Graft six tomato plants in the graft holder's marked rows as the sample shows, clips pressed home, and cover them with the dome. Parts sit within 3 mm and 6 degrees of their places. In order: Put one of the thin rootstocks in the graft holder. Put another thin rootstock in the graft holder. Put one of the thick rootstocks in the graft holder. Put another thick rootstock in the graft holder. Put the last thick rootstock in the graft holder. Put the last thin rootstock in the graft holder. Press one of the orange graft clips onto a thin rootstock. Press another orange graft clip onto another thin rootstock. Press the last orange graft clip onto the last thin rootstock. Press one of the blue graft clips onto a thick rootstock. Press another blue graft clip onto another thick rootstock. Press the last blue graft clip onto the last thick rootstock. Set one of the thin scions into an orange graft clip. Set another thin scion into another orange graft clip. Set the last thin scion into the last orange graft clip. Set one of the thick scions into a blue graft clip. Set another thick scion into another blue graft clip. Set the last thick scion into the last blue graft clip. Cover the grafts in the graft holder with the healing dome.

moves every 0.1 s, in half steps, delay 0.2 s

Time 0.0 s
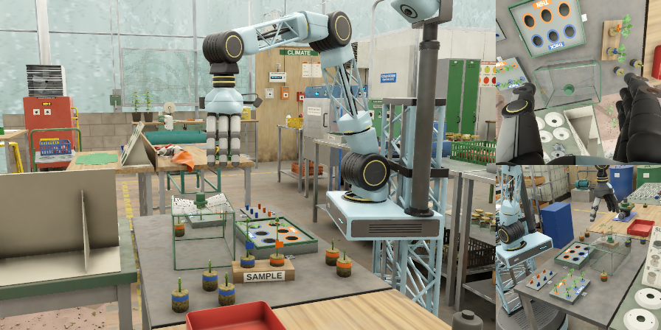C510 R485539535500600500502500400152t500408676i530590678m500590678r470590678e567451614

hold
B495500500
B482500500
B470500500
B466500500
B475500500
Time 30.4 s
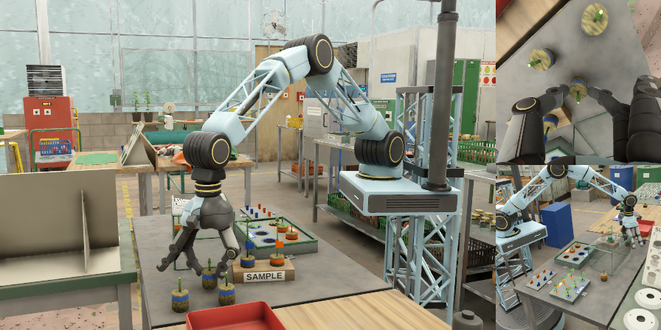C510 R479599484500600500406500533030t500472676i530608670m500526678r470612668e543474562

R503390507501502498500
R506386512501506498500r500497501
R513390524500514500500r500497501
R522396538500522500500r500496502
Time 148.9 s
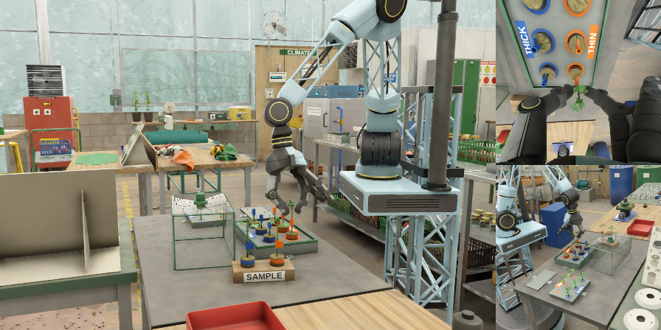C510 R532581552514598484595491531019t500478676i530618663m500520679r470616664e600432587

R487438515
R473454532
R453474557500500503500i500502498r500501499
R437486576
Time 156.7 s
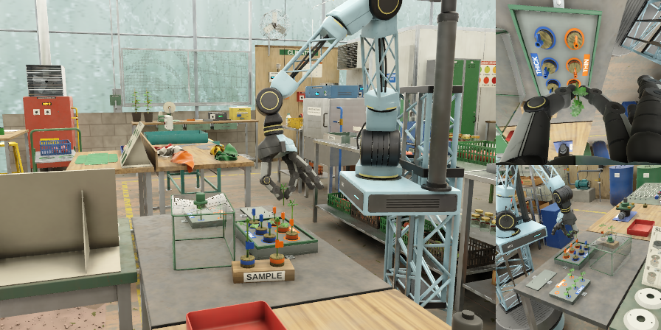C510 R527575568516597484595490531000t500487676i530609669m500509679r470610668e600429597

R500520503
R500516500
R500512497
R500510500
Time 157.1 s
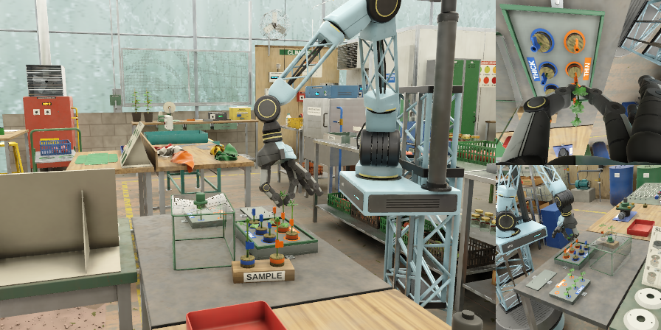C510 R527580569517597485594489531000t500487676i530610668m500509678r470610668e597432591

hold
R499504502
R500502500
hold
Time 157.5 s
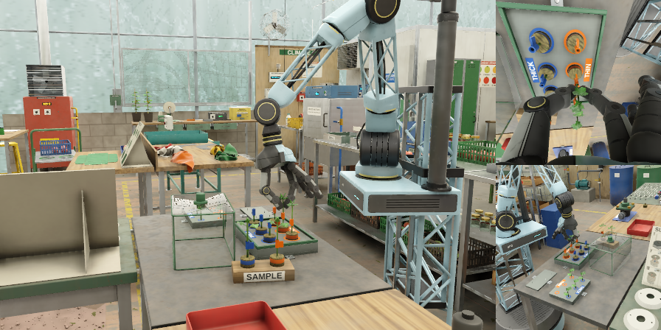C510 R527582568517597485594489531000t500487676i530610668m500509678r470610668e596433589

hold
hold
R499502502t500503499m500495498
R499504502t500501500m500498500
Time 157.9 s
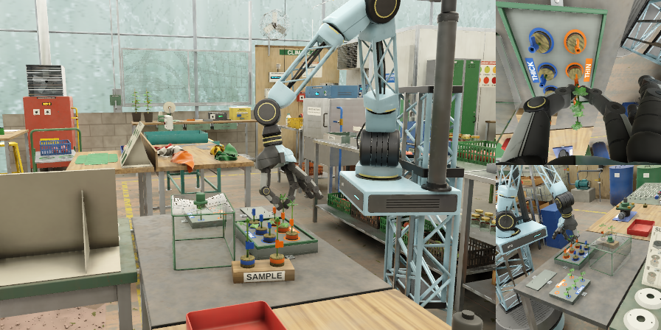C510 R527582568516597485594489531000t500487676i530610668m500509678r470610668e596433589

Rt500499500m500501500
hold
Rt500499500
Rt500498500m500501500
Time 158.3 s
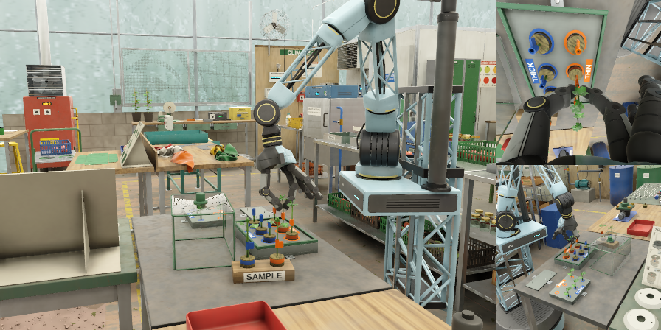C510 R527583568516597485594489531001t500486677i530610668m500510679r470610668e596433588

Rt500496500m500503500
R502498501t500493499i500505497m500507499r500505497
R502484501t500492499i500509493m500510499r500510493
R500464500t500490500i500510492m500511500r500511492
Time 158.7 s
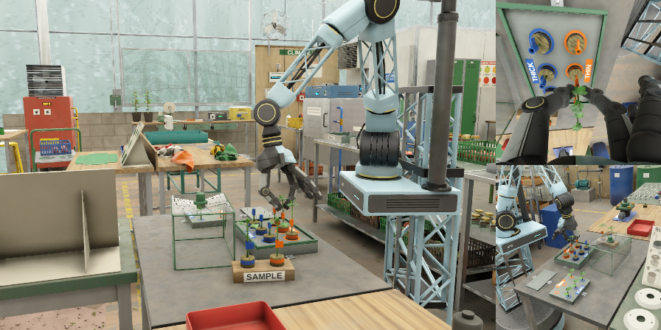C510 R527583568516597485594489531005t500483676i530610668m500512679r470610668e596433589

R500442500t500493500i500509493m500508500r500509493
R496428502i500506495
R481436516499500502500r500503497
R463456532i500500499
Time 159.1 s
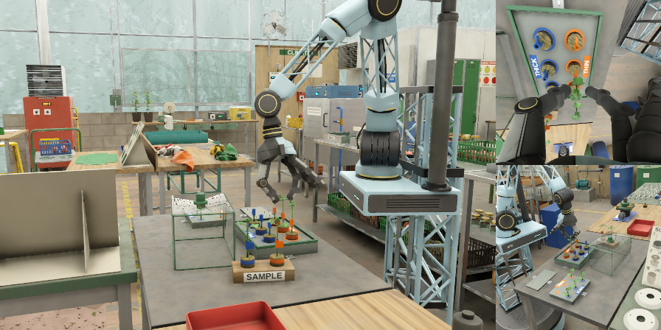C510 R527574568516597485594489531026t500474676i530623659m500523678r470622659e599430594

R437484551498500503500i500505496
R421502564499500504500i500505496r500501499
R413516576498500506500
R413524576499500504500e431530452
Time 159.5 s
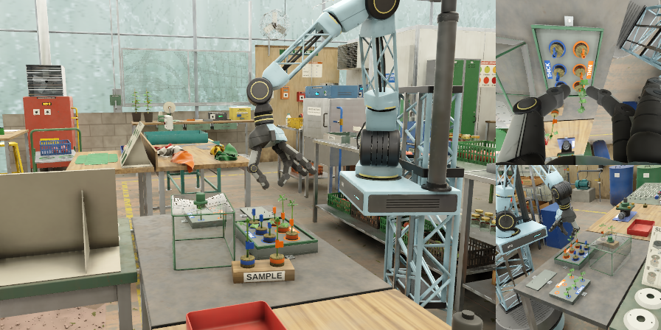C510 R518567576514598483595491531028t500473676i530621660m500524678r470624657e599428601

R414530574499500504500e423534453
R413532571501500506500e417536461
R415536572498500506500e414536474
R417538574498500506500
